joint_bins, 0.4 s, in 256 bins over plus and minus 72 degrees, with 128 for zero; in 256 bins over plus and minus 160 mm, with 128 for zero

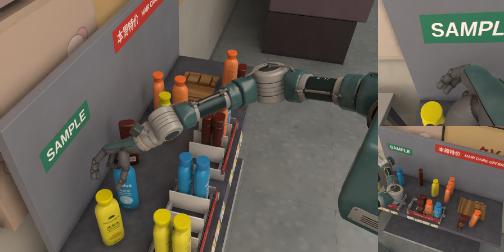R joints 73 10 -87 74 49 -37 86, 636 216 255, -6 63 -77, 100 9 0, 60, tips 15 9 124, 24 85 126, 7 84 125, -10 40 66, -22 39 59. Torso joints 879. Base. Camera 119 600 975, 42 -63 -65, -83 -56 1

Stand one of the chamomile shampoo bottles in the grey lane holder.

122 123 128 120 123 133 128 117 128 132 128 128 126 128 128 127 128 128 128 127 128 128 127 128 128 128 128
